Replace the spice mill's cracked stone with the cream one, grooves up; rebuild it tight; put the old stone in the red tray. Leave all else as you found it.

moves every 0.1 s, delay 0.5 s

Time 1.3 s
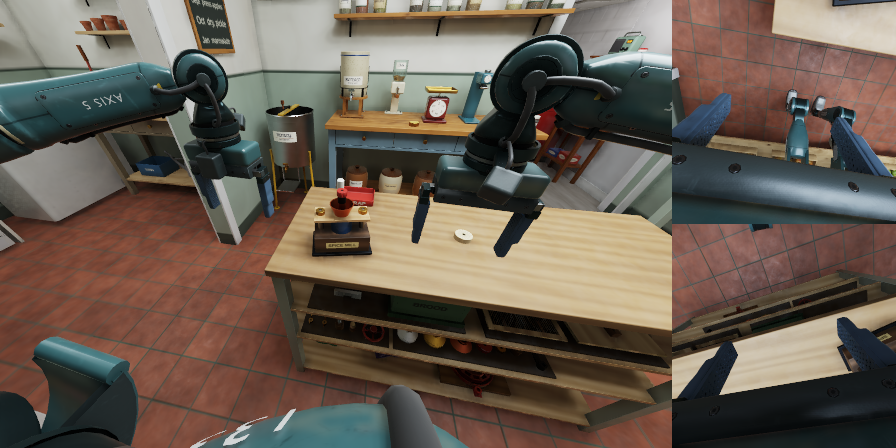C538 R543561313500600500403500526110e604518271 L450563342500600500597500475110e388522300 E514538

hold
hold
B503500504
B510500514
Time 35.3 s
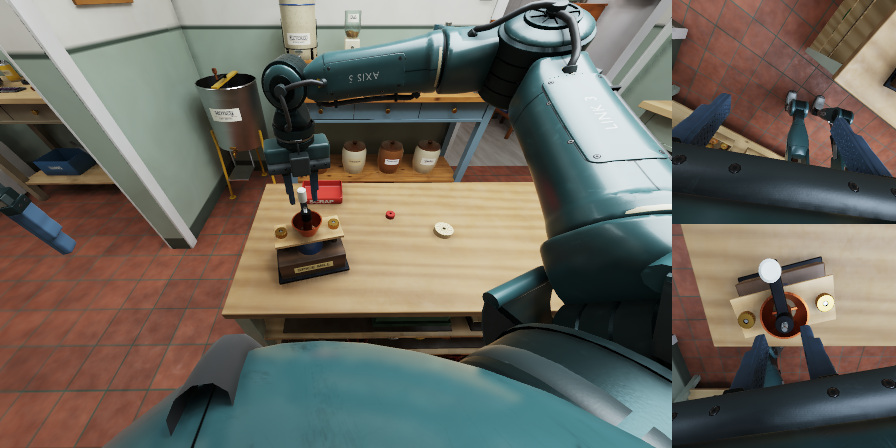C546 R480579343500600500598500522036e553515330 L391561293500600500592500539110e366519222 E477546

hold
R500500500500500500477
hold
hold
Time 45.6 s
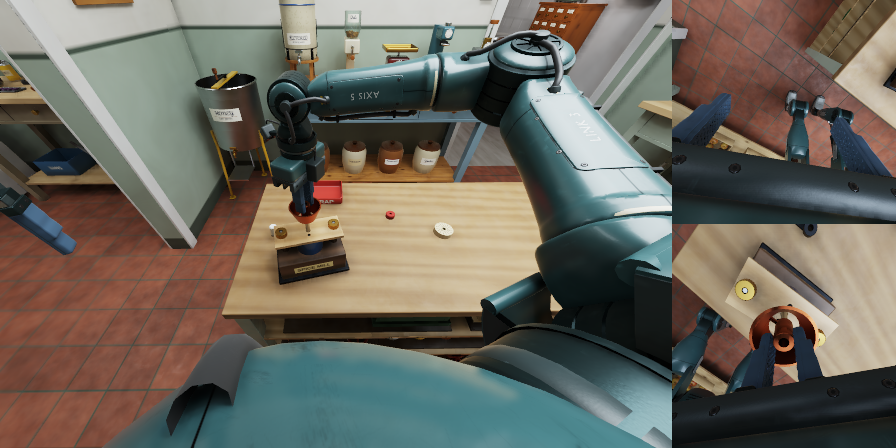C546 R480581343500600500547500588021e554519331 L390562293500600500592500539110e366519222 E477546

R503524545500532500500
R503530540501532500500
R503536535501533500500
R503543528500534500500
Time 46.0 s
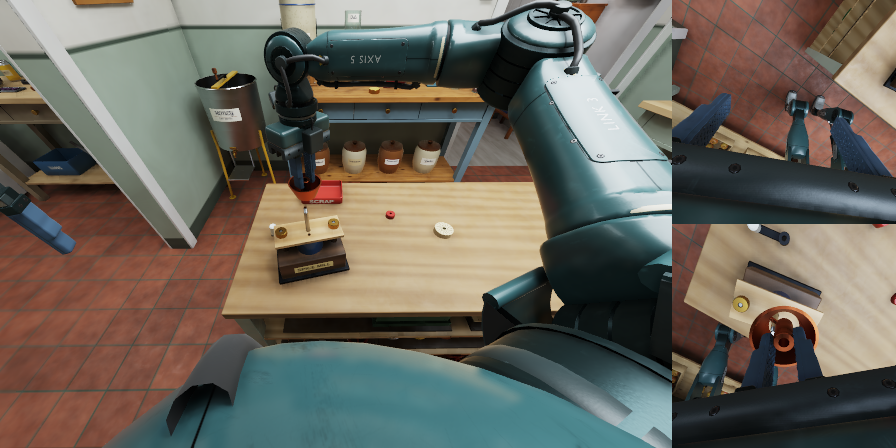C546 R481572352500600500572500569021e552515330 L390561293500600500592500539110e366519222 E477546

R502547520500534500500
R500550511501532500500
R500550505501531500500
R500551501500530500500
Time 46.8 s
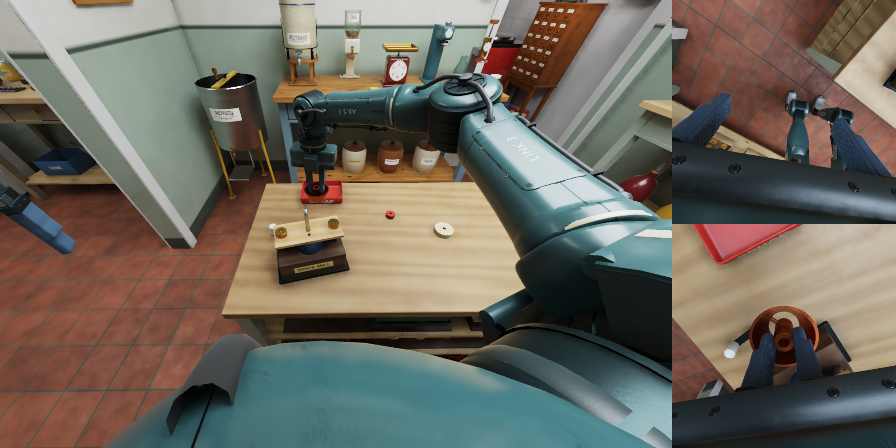C546 R484601380500600500597500477021e541532333 L391561293500600500592500539110e366518222 E477546

R500510499
R500504500
hold
hold
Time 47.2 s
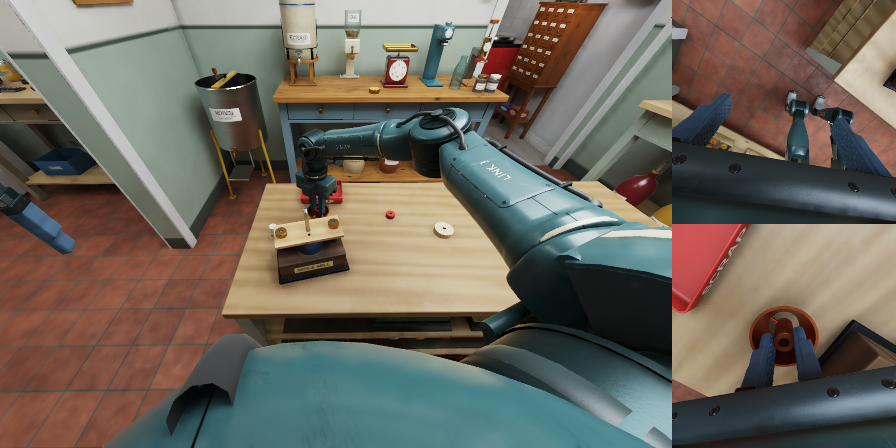C546 R484621380500600500581500441021e537543333 L391561293500600500592500539110e366518222 E477546

R500502500500499500510
hold
hold
hold
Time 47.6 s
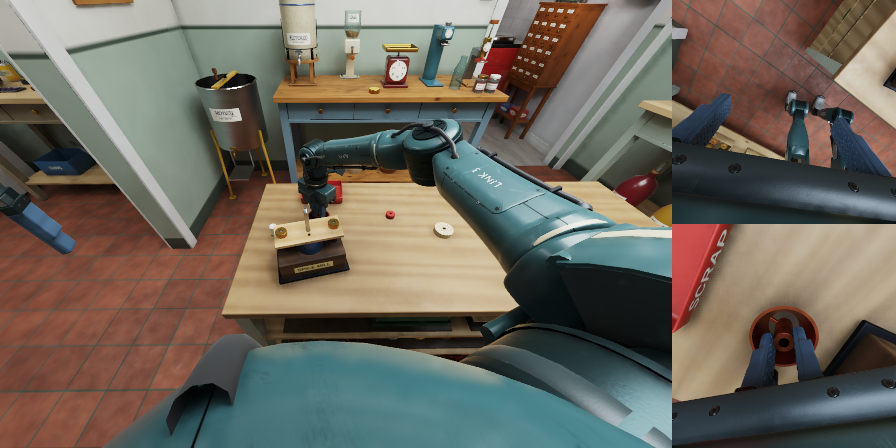C546 R484626380500600500576500435021e536546333 L391561293500600500592500539110e366519222 E477546

hold
hold
R500492500
R500482500500501500500e503484501
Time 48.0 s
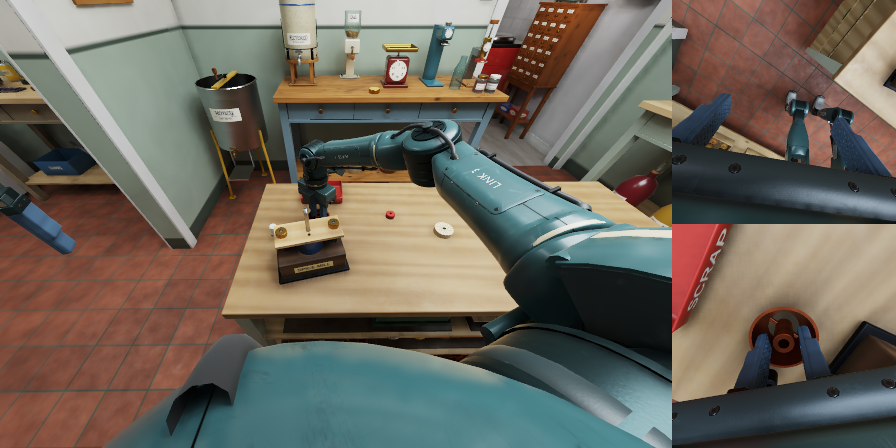C546 R484627380500600500577500436031e535546332 L391561293500600500592500539110e366519222 E477546

R500468499500504500500e506477502
R499457497500508500507
R497452493500510500500
R494453487500510500500
R490456480500511500500
R488459473500511500500
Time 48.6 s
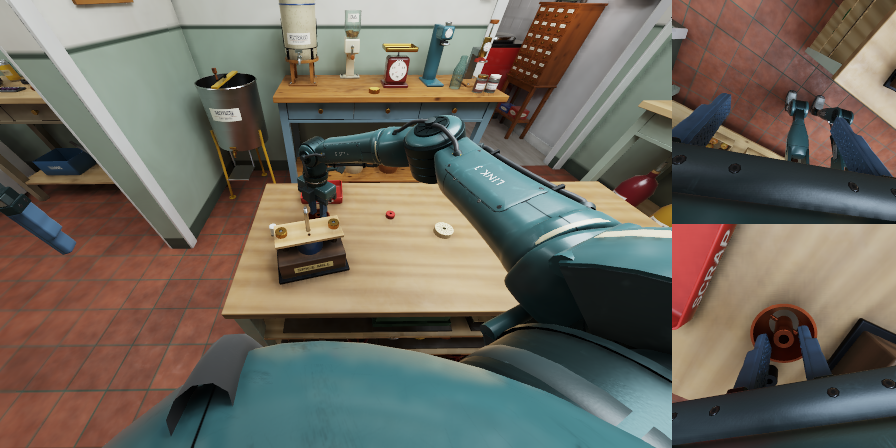C546 R484623380500600500576500436031e536543333 L391561293500600500592500539110e366518222 E477546

R485464467499510500500
R483469464499510500500
R482473462499510499500
R482475460500510500500
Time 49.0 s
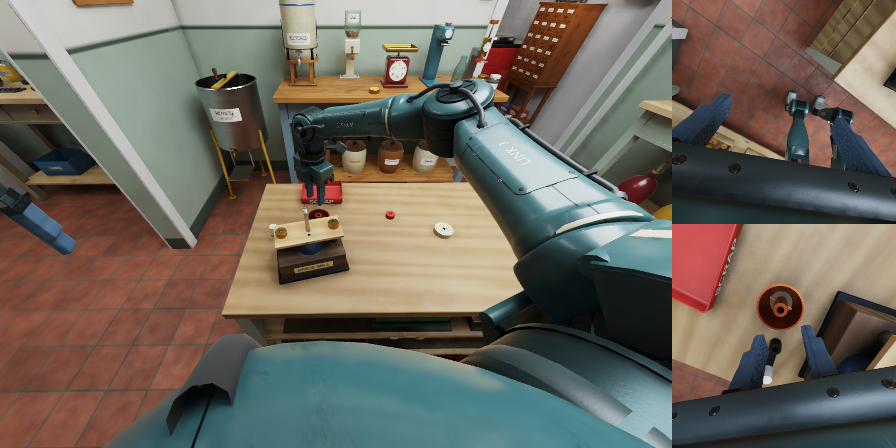C546 R482604377500600500567500426038e540531333 L391561293500600500592500539110e366519222 E477546

R482480459500511500500
R482488460499512500500
R484506467499513500500e487491495
R488522476499513500500e488500498
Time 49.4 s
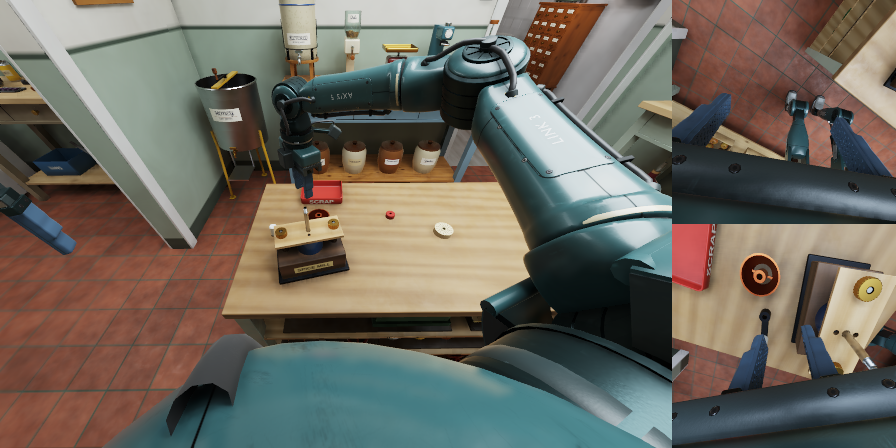C546 R476588364500600500555501416038e542520331 L390561293500600500592500539110e366519222 E477546

R494525487499510500500
R498520495500506500500
R500511499
R500504500
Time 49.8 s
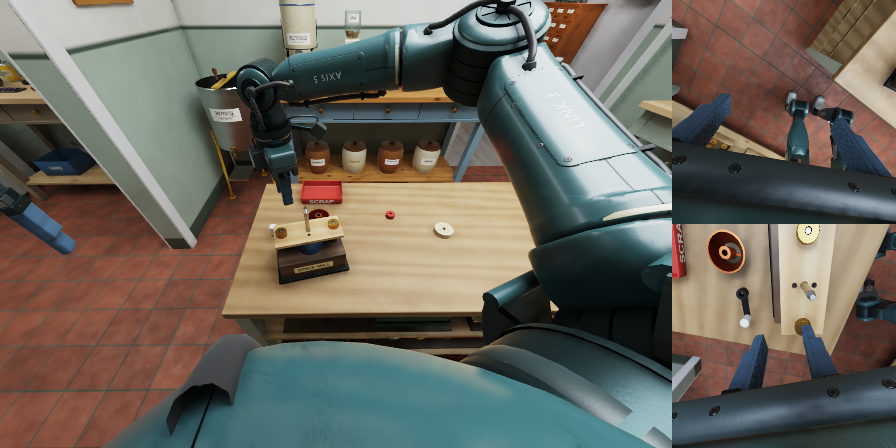C546 R468580346500600500540500409038e539512329 L390561293500600500592500539110e366519222 E477546

hold
hold
R500510500500503500500
R500520500500506500500
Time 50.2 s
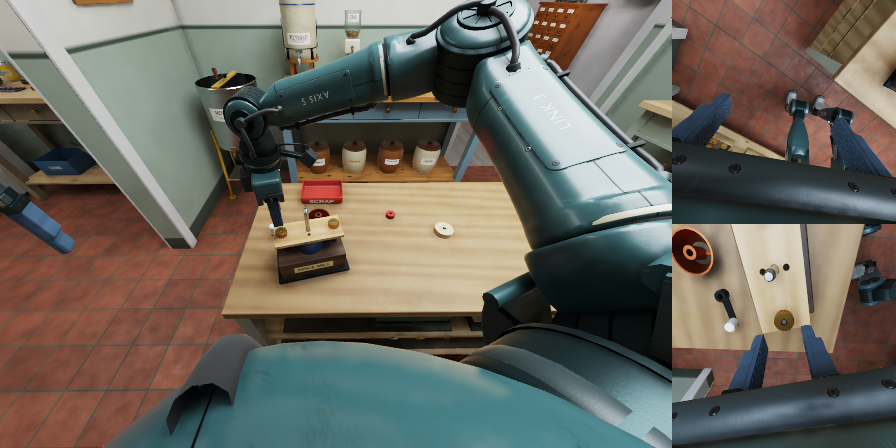C546 R464588340500600500526500404038e536513328 L391561293500600500592500539110e366518222 E477546

R500525500500506500500
R500523501500504500500
R500516501
R499507500
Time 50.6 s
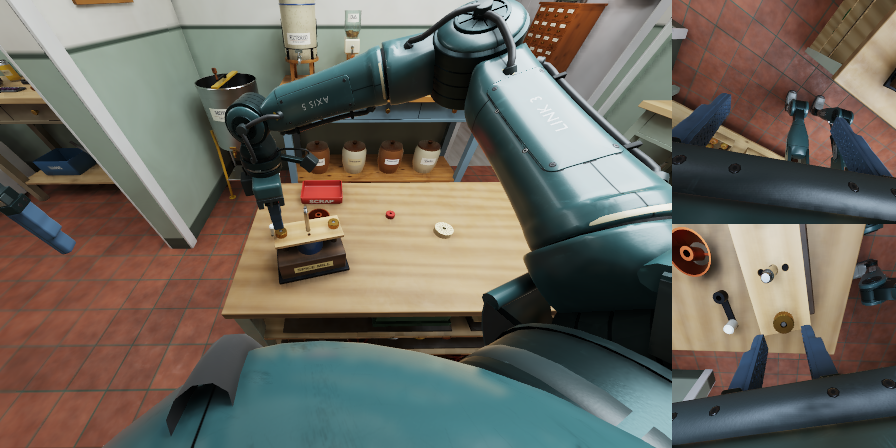C546 R464589340500600500526500403038e535514328 L391561293500600500592500539110e366518222 E477546

hold
hold
R501500500500500500476
hold
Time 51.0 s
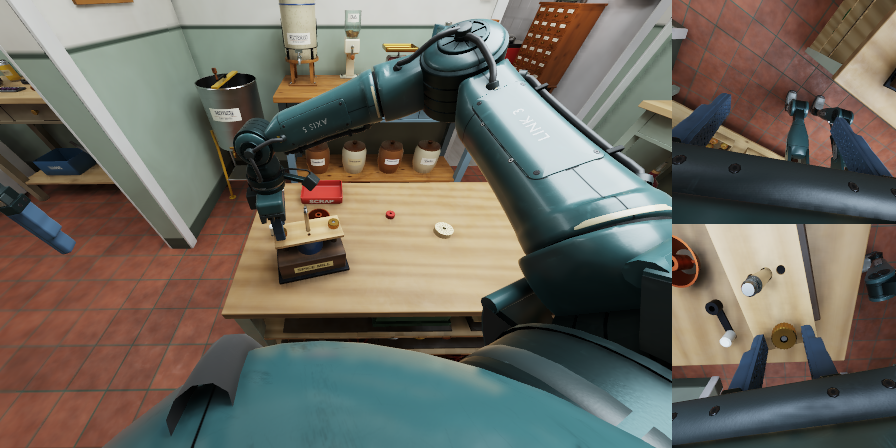C546 R464599340500600500519500402038e534518330 L391561293500600500592500539110e366518222 E477546

hold
hold
hold
hold
R500499500500477500500
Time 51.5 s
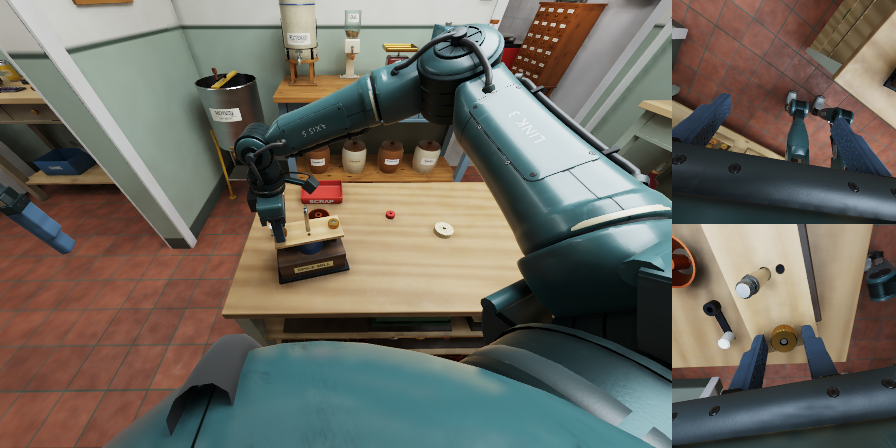C546 R464600340500600500518500402035e533519330 L391561293500600500592500539110e366518222 E477546

R500499500500454500500
R500499500500444500500
R500499500500444500500
R500499500500443500500
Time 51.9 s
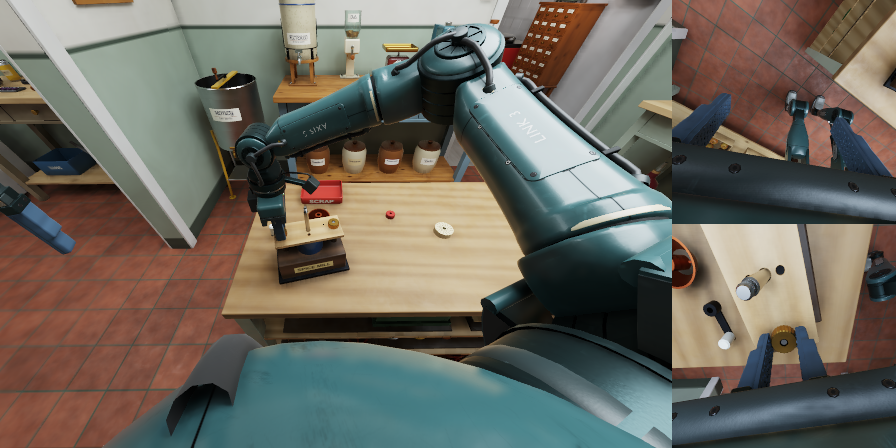C546 R464600340500600500518500402026e533519330 L391561293500600500592500539110e366518222 E477546

R500499500500444500500
R500499500500444500500
R500499500500444500500e501503501
R500499500500444500500
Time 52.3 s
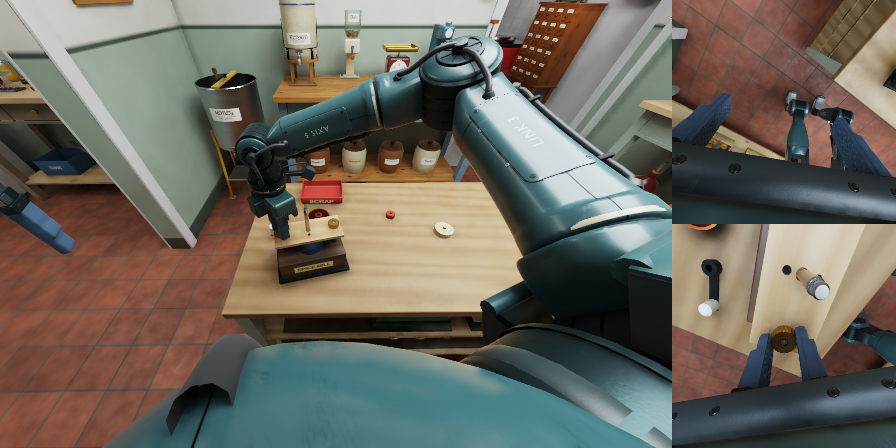C546 R464600340500600500573500432026e535521331 L391561293500600500592500539110e366518222 E477546

R500499500500443500500
R500499500500444500500
R500499500500444500500
R500499500500444500500
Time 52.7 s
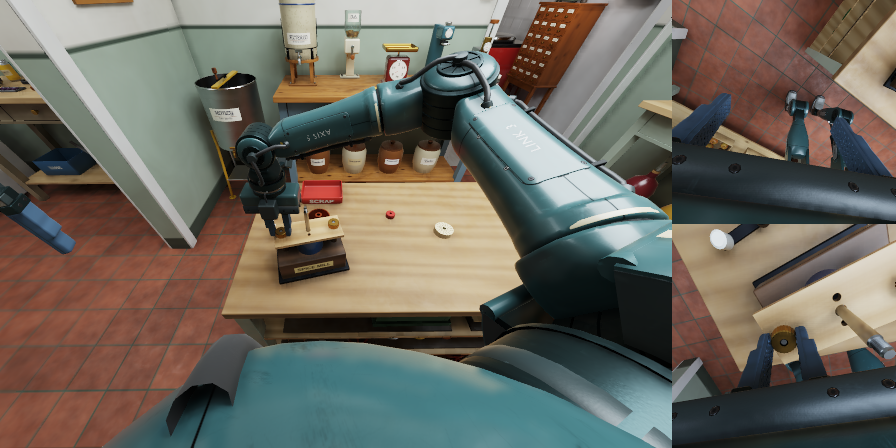C546 R464600340500600500600500509026e536525331 L391561293500600500592500539110e366518222 E477546

R500499500500443500500
R500499500500444500500e501501500
R500499500500444500500
R500499500500444500500
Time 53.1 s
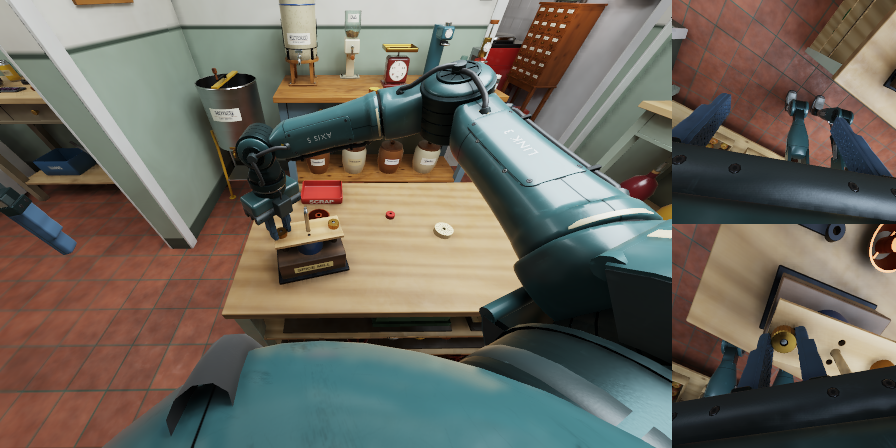C546 R464601340500600500561500579026e536527332 L391562293500600500592500539110e366519222 E477546

R500499500500443501500
R500499500500443501500
R500499500501444500500
R500499500501444500500
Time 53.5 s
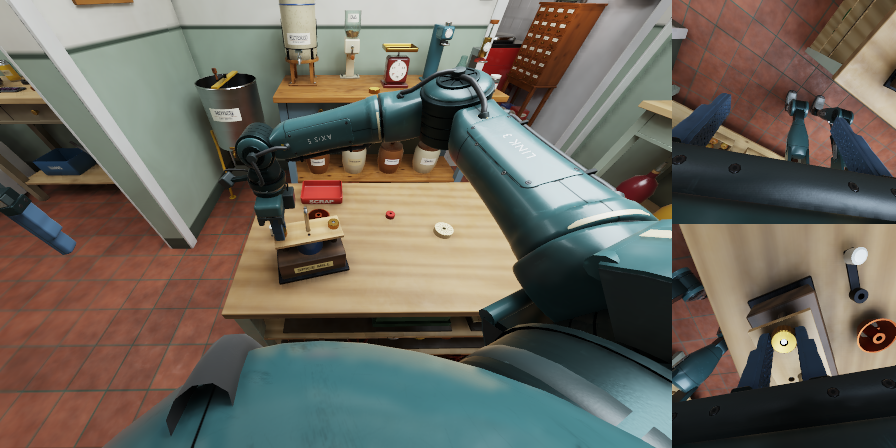C546 R464600340500600500482500598026e537529332 L390561293500600500592500539110e366518222 E477546

R500499500500444500500e501500500
R500499500500443500500
R500499500500444500500
R500499500500444500500
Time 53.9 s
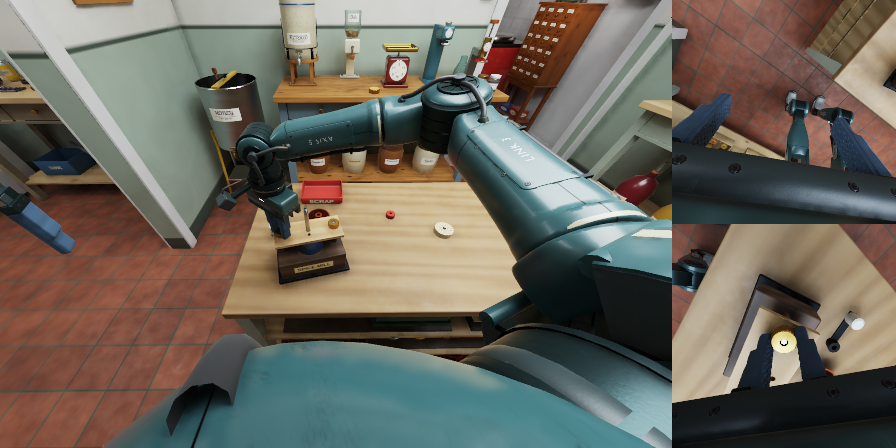C546 R464600340500600500421500561026e537531333 L391561293500600500592500539110e366518222 E477546

R500499500500443500500
R499499500500444500500
R499499500500447500500
R499499500500466501500e500498500
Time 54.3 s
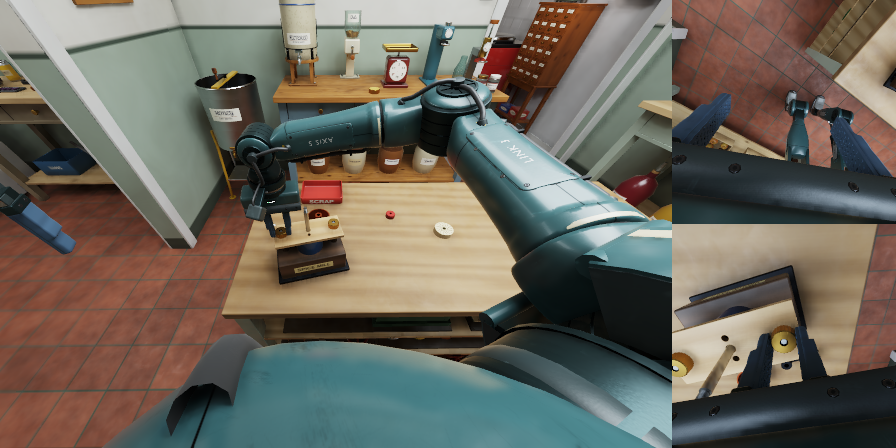C546 R464600340500600500404500472026e538532333 L391561293500600500592500539110e366518222 E477546

hold
R500499500500498500500
hold
R499499500500504500510
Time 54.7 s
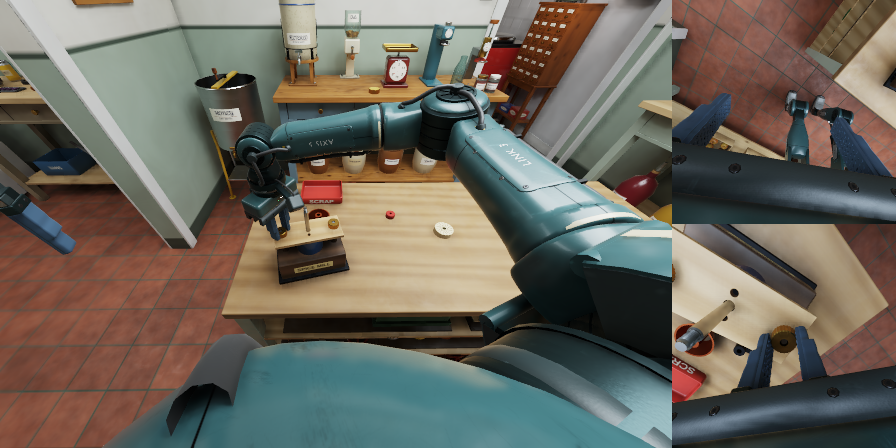C546 R464600340500600500456500410026e538534333 L391561293500600500592500539110e366519222 E477546

R499499500500524500500
R500499500500544500500
R501500500499554500500
R501501500499555500500
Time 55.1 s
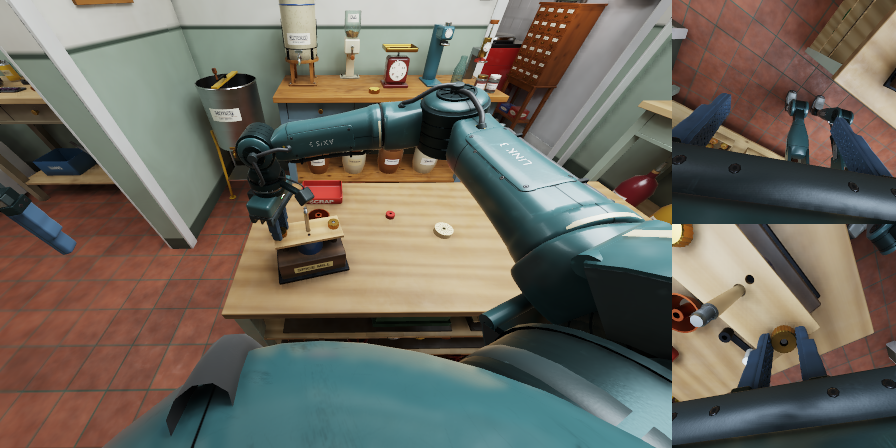C546 R464600340500600500474500403026e538534333 L391561293500600500592500539110e366519222 E477546

R500501500500556500500
R500500499500557500500e499493499
R500500499500556500500
R500500500500556500500
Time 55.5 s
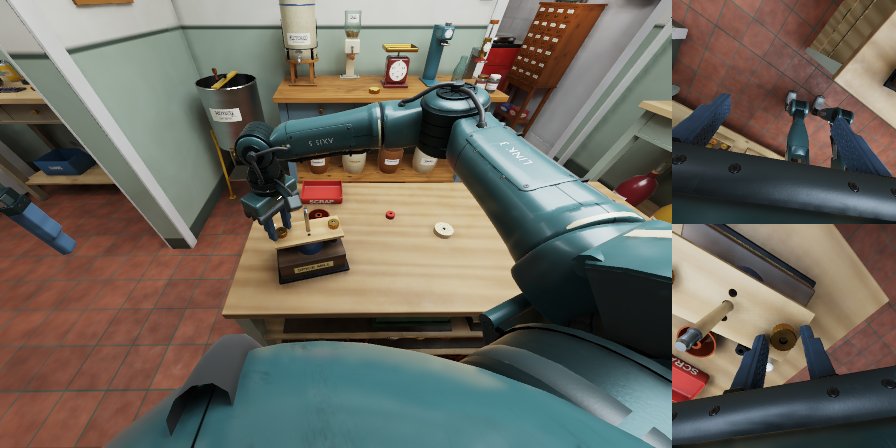C546 R464600340500600500436500423036e538533333 L391561293500600500592500539110e366519222 E477546

R500500500500556500500
R500500501499557500500
R500500500499556500500
R500500500500556500500
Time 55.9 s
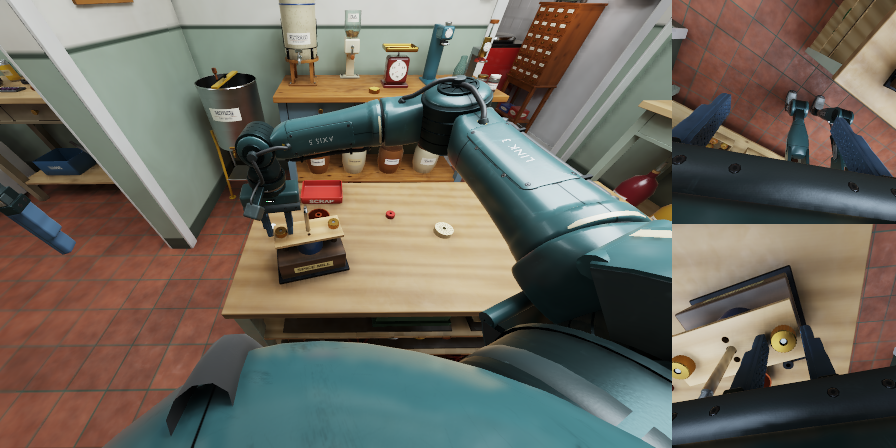C546 R464600340500600500400500496036e538531333 L390561293500600500592500539110e366518222 E477546

R500499500500557500500
R500499500500557500500e499492499
R500500500500556500500
R500500500500556500500
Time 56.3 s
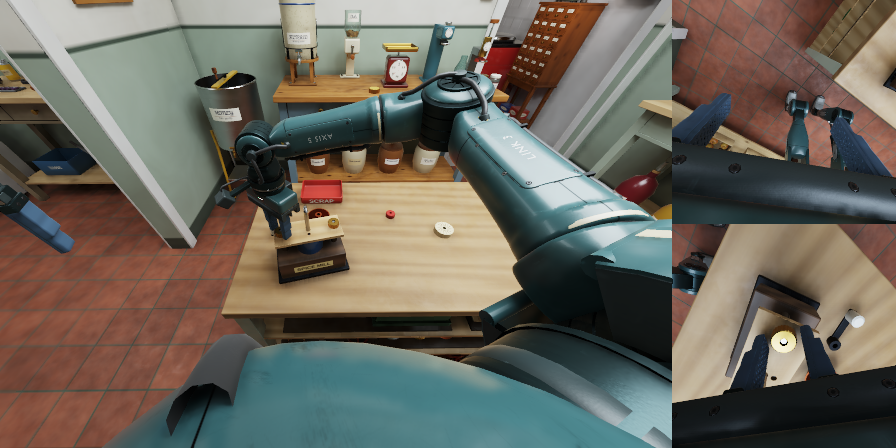C546 R464600340500600500430500571036e537530333 L391561293500600500592500539110e366518222 E477546

R500500500500557500500
R500500500500557500500
R500500500500556500500
R500500500500555500500
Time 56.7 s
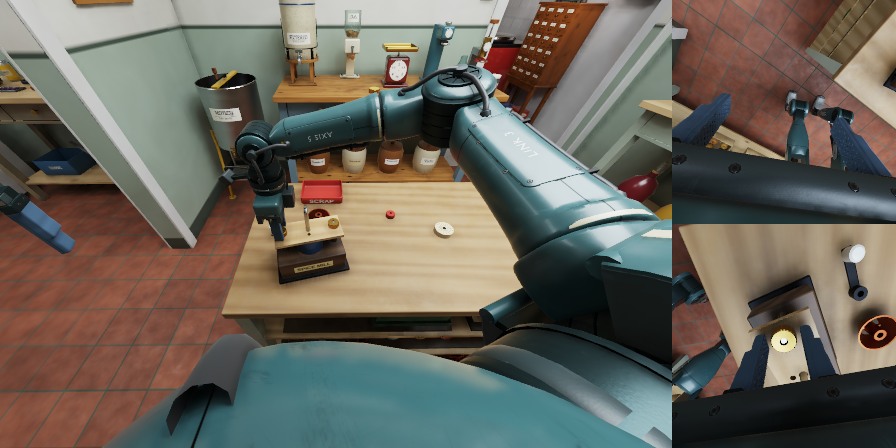C546 R464600340500600500505500600036e537529332 L391561293500600500592500539110e366519222 E477546

R500500500500556500500e497492498
R500500500499557500500
R500499500499557500500
R500500500500556500500
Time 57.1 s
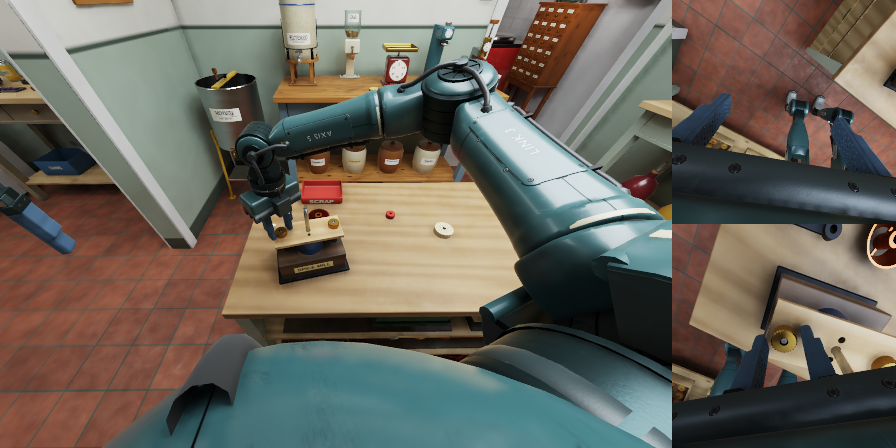C546 R464600340500600500578500562036e537527332 L391561293500600500592500539110e366519222 E477546

R500500500500556500500
R500500500500557500500
R500500500500557500500e496490497
R500499500500549500464
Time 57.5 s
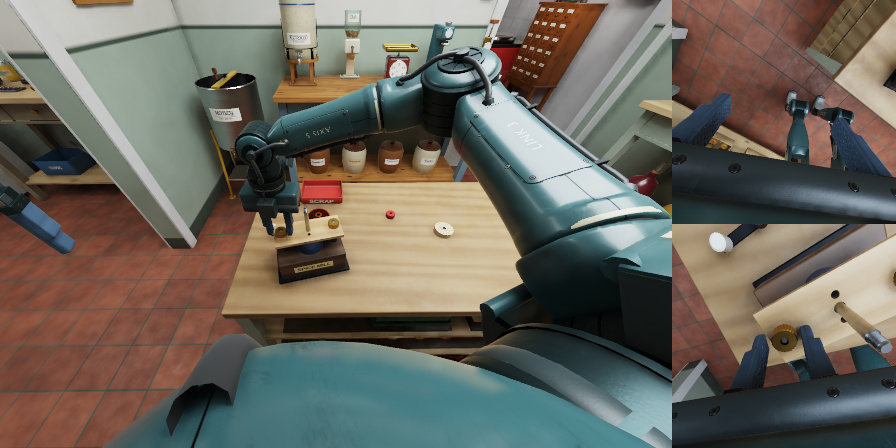C546 R464600340500600500599500485036e536524331 L391561293500600500592500539110e366518222 E477546

R500499500500509500500
R500500500500468500500
R500500500500448500500
R500500500500444500500
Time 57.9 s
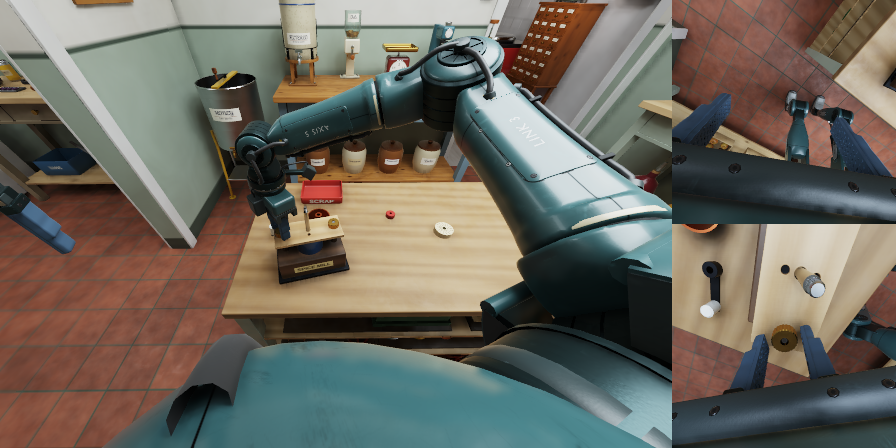C546 R464600340500600500555500416036e535521331 L391561293500600500592500539110e366518222 E477546

R500500500500443500500
R500500500500443500500
R500500501500444500500
R500500501500444500500e501504501
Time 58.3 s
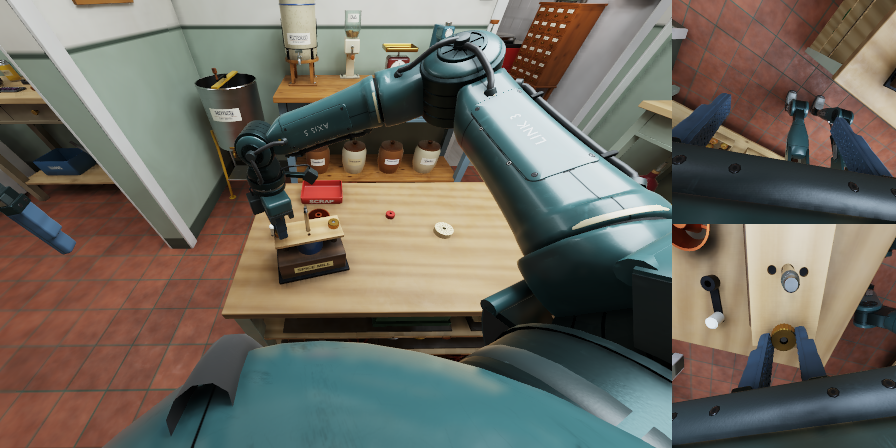C546 R464599340500600500558500418025e534520330 L391561293500600500592500539110e366518222 E477546

R500500501501443500500
R500500501501444500500
R499500500500443500500
R499500500500443500500
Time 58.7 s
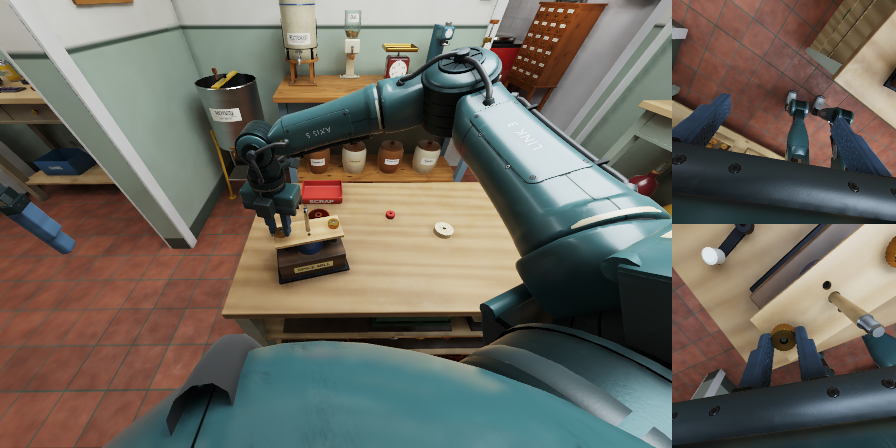C546 R464599340500600500599500488025e536524331 L391561293500600500592500539110e366518222 E477546

R499500500500444501500
R499500500500443501500e501501500
R499500500500444501500
R499500500501444500500
